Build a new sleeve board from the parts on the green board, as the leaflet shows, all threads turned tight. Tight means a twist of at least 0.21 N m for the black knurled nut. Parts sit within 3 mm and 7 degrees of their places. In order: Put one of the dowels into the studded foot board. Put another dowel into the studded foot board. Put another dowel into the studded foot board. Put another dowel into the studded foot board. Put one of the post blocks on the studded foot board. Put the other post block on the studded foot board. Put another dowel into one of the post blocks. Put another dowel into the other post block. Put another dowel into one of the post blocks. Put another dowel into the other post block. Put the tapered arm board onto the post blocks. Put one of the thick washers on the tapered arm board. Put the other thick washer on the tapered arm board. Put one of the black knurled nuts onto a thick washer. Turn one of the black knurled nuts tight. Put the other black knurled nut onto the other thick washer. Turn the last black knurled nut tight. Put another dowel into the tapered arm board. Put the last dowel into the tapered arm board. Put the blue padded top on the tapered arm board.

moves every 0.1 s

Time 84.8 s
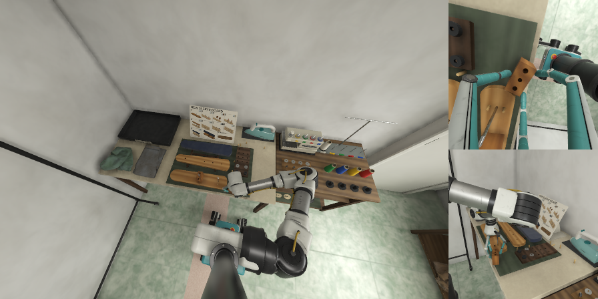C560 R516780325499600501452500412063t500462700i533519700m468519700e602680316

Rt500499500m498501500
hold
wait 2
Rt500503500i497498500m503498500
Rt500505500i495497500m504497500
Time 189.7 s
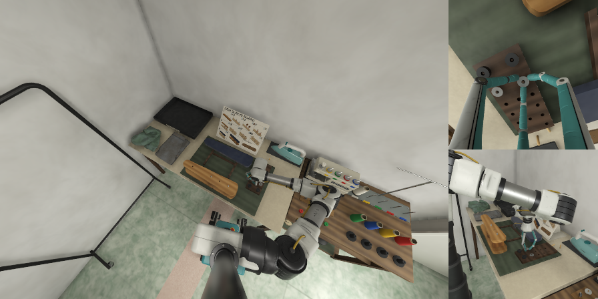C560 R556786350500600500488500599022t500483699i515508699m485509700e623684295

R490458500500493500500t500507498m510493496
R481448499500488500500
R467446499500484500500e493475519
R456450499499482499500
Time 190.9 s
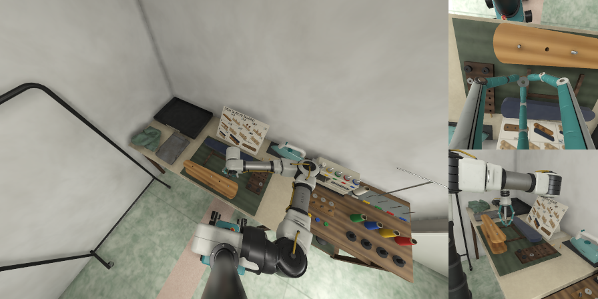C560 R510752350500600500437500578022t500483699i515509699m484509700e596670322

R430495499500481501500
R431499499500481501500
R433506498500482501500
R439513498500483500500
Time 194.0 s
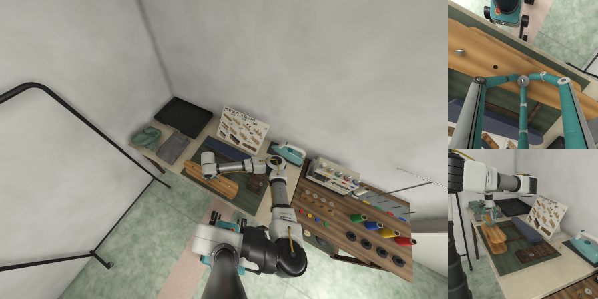C560 R476764348499600500415499553028t500480699i518511699m482511699e566677331

R503476499t500493500i507504500m493504500
R519471498500499499500i505502500m496502500
R538473496500498499500
R555480495i500499500
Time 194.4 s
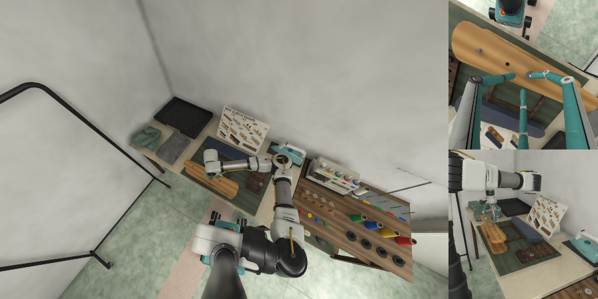C560 R484755348500600501415500552041t500474699i523513699m477514699e572673331

R564488494499497500500e562486484
R567494493499497500500
R568498494500497500500
R568502493500497499500
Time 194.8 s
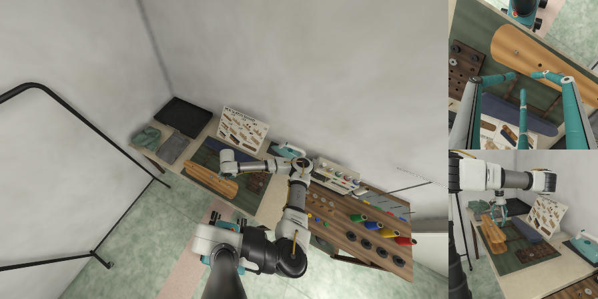C560 R507753346499600501413499549040t500474699i523513699m477514699e592669324

R567505494500497499500
R566507494
R566509494499497500500
R566511493e550496458
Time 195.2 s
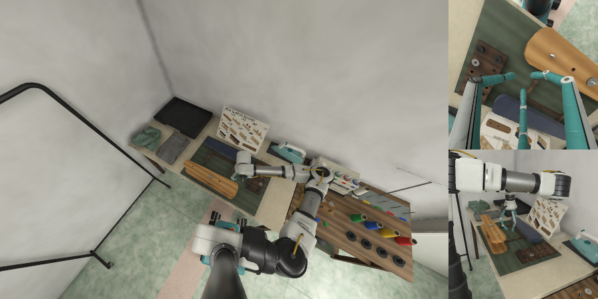C560 R529756345499600500411499546040t500474699i523513699m477514699e611668313

R566513493500497499500e547496456
R565516493500497499500e543496455
R564519494500497499500
R562524494500497500500
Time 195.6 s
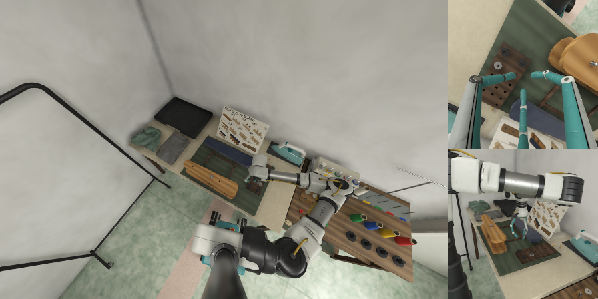C560 R551762343499600500410499543040t500474699i523513699m477514699e626667298

R560529494
R552536495500497499500
R542541496
R527540497500498499500
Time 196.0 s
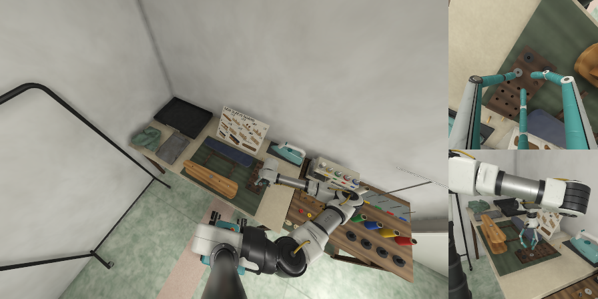C560 R568774342500600500409500541040t500474699i523513699m477513699e633671287

R513534499
R504521499
hold
hold
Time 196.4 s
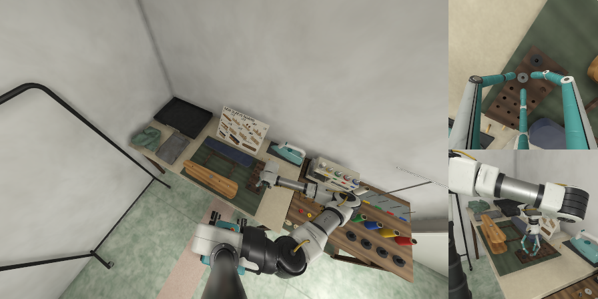C560 R571782342500600500408500540040t500474699i523513699m477513699e633674285

hold
hold
R499505499t500501500i498499500m502499500e500500500
R500510499t500506499i492496498m508495498e499501501
R500513499t500501500i498499500m502499500
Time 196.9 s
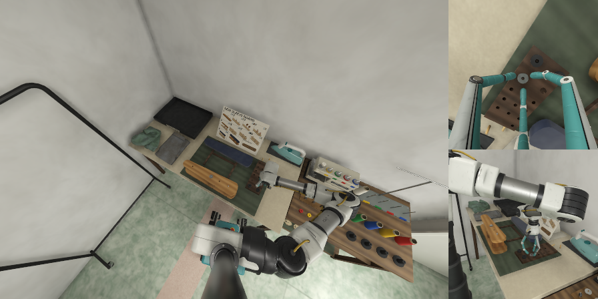C560 R571783342500600500408500540035t500475699i521512699m480512699e633675285

R499512499t500506499i492496498m507495498
R499508499t500499501i502502501m497501501
hold
Rm496503501
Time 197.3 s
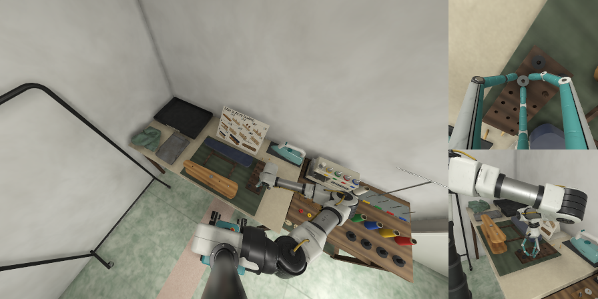C560 R571787342500600500408500540031t500477700i519511699m481511699e632676286

hold
Ri501500500
hold
Rt500506500i496497500m504498500
hold
Rt500506499m504498500
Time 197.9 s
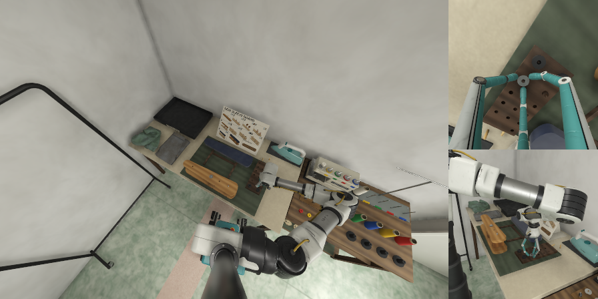C560 R571787342500600500408500540027t500481700i517510699m482511699e632676286

Rt500506500i496498500m504498500
Rt500501500i499500500m504498500
Rt500501500i499499500m501499500
Rt500505498i493496498m505496498
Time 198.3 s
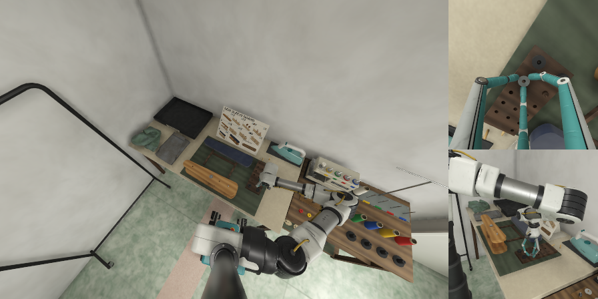C560 R571787342500600500408500540024t500483700i517510700m484510700e632676286

Rt500509497i489493496m509494497
R499493499
R498482499m509496497
R495466499500498500500
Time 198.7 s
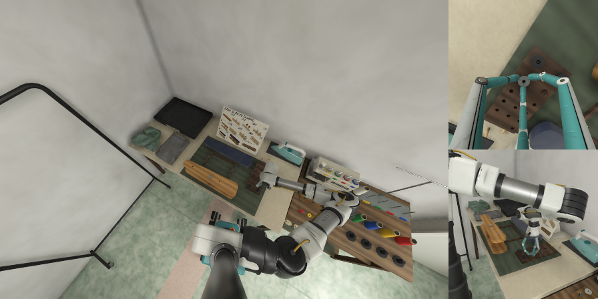C560 R571784342500600500408500540022t500484699i516509699m484509699e633675285

R489453498500495500500m509496497
R478446496500492500500
R467445495500490500500
R456451493500490500500i489493496m510496496e491480521
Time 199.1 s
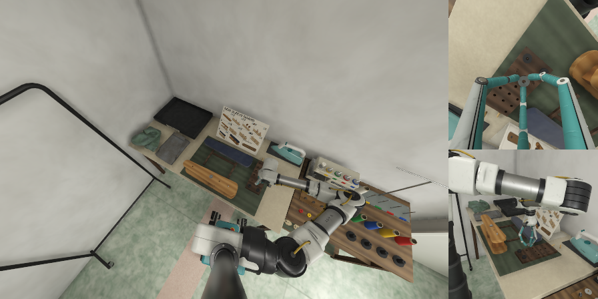C560 R563767341499600501405499532022t500484699i516509699m485509699e633669286

R448457492499490500500t500508497
R442465490499490500500
R438471490499490500500m510495497
R435477489500489500500i488492496
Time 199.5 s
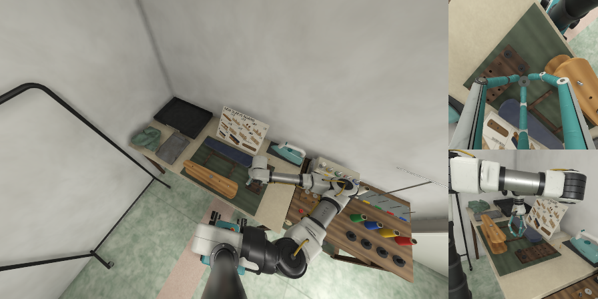C560 R545755338500600500402500520022t500485699i516509699m485509699e627664298

R434482489500489500500i487492495m511494496
R433487489500490500500t500508497e459498542
R432492489500490500500
R434500489500490500500t500509498i486492495
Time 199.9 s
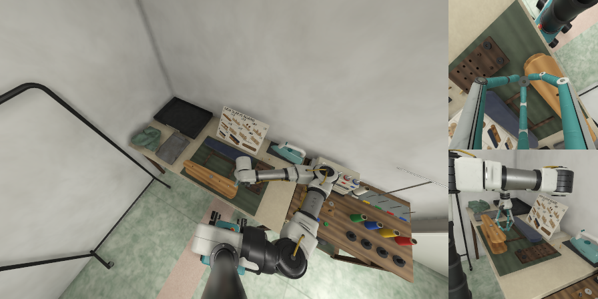C560 R523751334500600500400500508022t500484698i516509699m485509699e612664312

R438510490500490500500t500509498i486491495m512494496
R450518491500492501500
R468524494500495501500i486491494m513494496
R485521496
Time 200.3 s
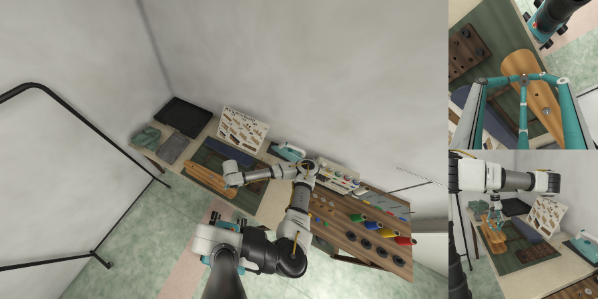C560 R508757331500600500400500500021t500484699i516509699m485509699e598669321

R496513498
hold
hold
hold
hold
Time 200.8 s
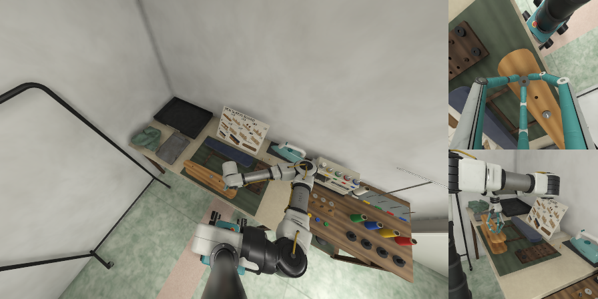C560 R508760331499600500400499499021t500484699i516509699m485509699e598671321

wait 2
R499502500
R500504500
R500506500
R500506500
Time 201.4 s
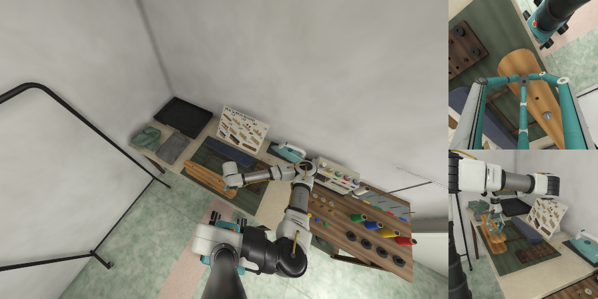C560 R508761331499600500400499499021t500484699i516509699m485509699e598672321

R499507499
R499507499
R498507499
hold
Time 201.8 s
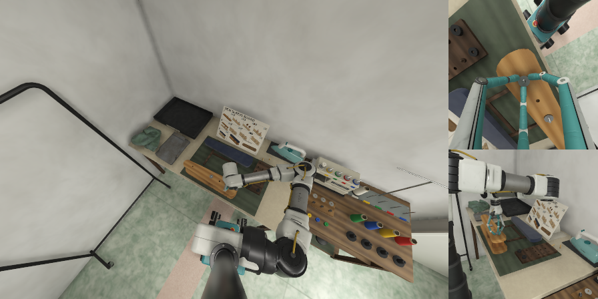C560 R508764331499600500400499499021t500484699i516509699m486509699e597674321

R499502499
hold
R499500499
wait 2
Rt500505499i492496498m506497499
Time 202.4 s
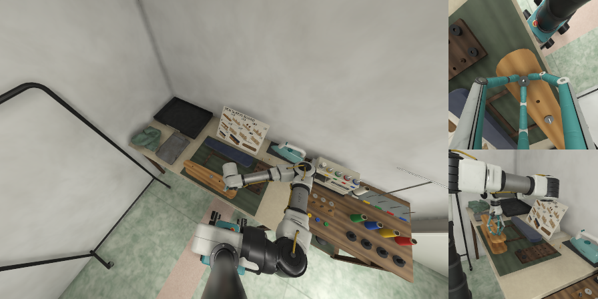C560 R508764331499600500400499499021t500484699i516509699m486509699e597674321

R499499500t500499500i500500501m500500501
Ri501500500m499500500
Rt500498500i502501500m499501500
Ri502501499m498501499
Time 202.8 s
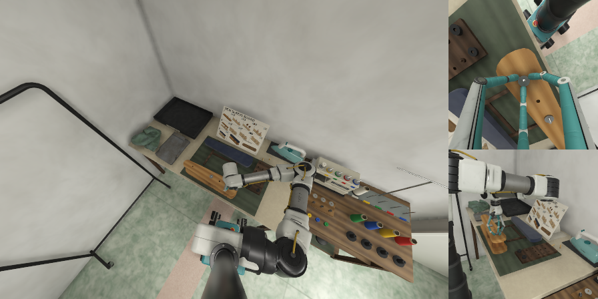C560 R508764332499600500400499499025t500482699i518510699m484510699e597674321

R499497499t500498500i502501500
R499488499t500491500i506504500m494504500
R501478500500498499500t500492500i504503500m495503500
R514475502500487499500
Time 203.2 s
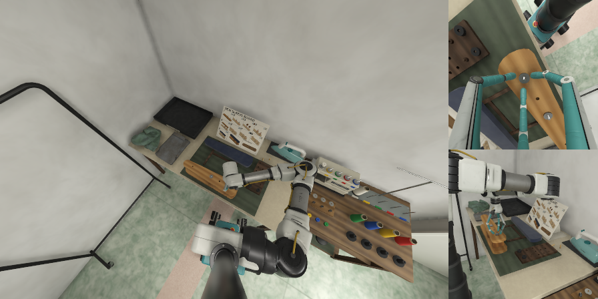C560 R508760332500600500400500498039t500474699i523513699m479513699e598672321

R528478504500476500500m498501500
R541488506500467500500
R546497506500463500500e539479476
R548505506500462500500
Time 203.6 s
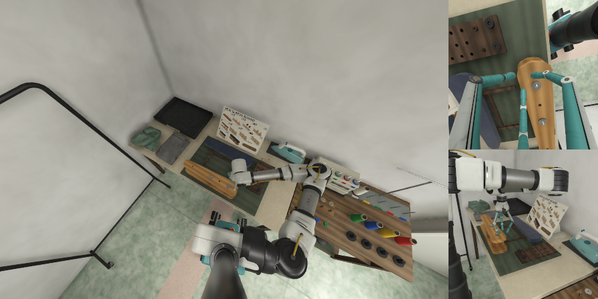C560 R522756334500600500408500462040t500473699i523513699m478514699e608665316

R547510507500462500500
R546515506500462500500
R544519506500462499500
R541524506500461499500
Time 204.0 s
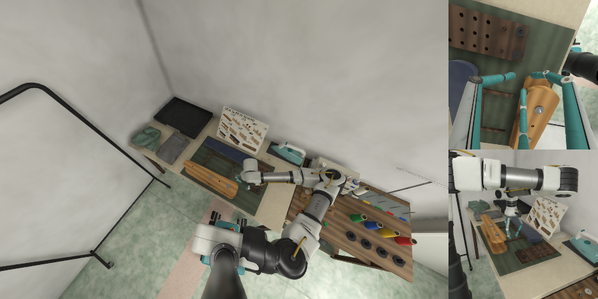C560 R537762336499600500433499426040t500473699i523513699m478514699e619662307

R538529506500461499500
R531535504500461500500
R524539503500464500500e509509489
R514538501501473500500e502510496
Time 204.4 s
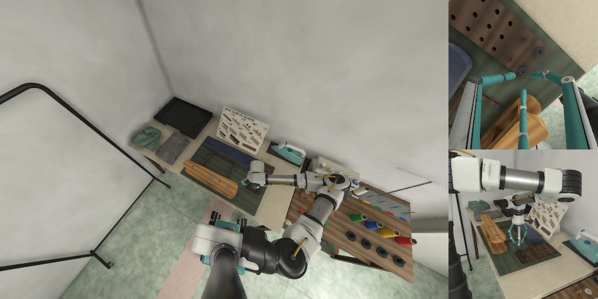C560 R548774338500600499470499405040t500473699i523513699m478514699e623664302

R507532501501484500500e499511499
R501520500e499510499
R499509499
hold
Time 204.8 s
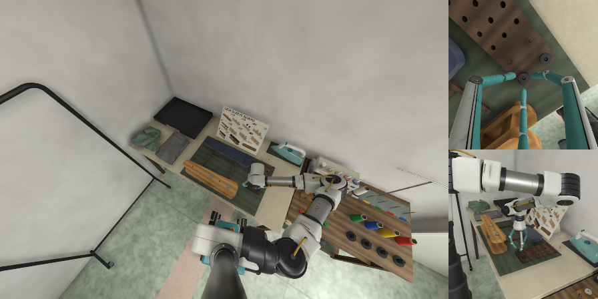C560 R549781339499600500480500402040t500473699i523513699m477514699e622667302

R499500499
hold
hold
R499504499
R499509498t500505499i494497499m505496499
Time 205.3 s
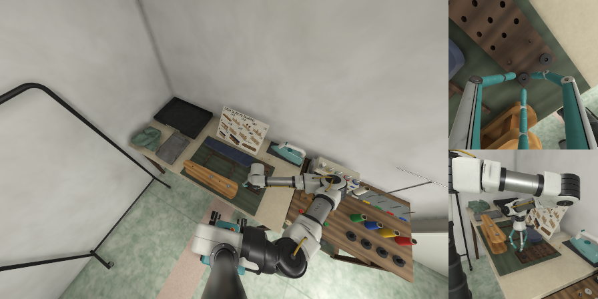C560 R549782339500600500479500402040t500474699i523513699m478513699e622668302

R499512498t500502500i499500500m501499500
R499511498t500502500i497499500m502498500
R499508499t500507499i492495498m508495498
Rt500502500i497498500m502499500
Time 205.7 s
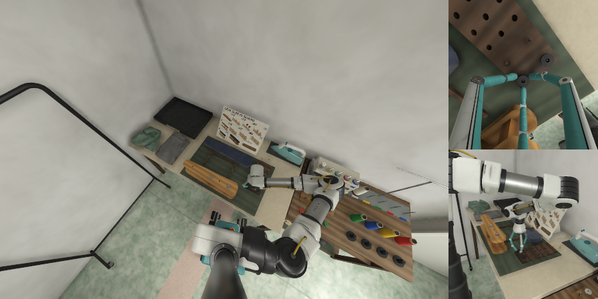C560 R549786338499600500479500402026t500480699i516509698m484509698e622670302

Rt500498501i502501501m498501501
Ri505503502m495503502
hold
hold
Rt500506500i495497500m505498500
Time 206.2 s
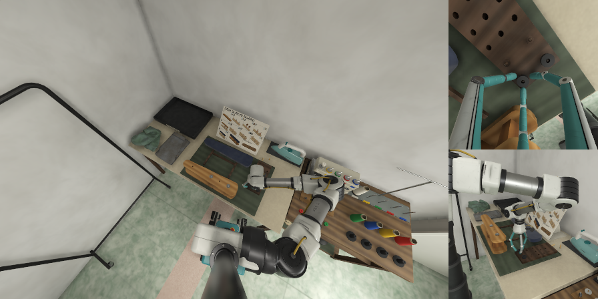C560 R549786338499600500479500402035t500476700i520512700m479512700e622671302

hold
Rt500506500i495497500m505497500
Rt500506500i495497500m504497500
Rt500502499i497499499m502499499
